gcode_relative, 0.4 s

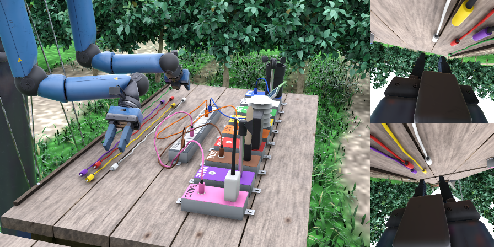R 433 -260 71, 0 -80 -60, 100 -1 2, 36. L 428 423 70, 0 80 -60, -100 -2 -3, 36. Base. Camera 971 -1377 582, -27 90 -34, 96 29 1

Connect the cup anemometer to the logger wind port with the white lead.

T1 G91 G1 X-3.2 Y1.3 Z-5.6 A-1.6 B0.8 C0.8 S36.0
T2 G91 G1 X-1.7 Y4.7 Z-4.8 A1.5 B1.3 C-0.5 S36.0
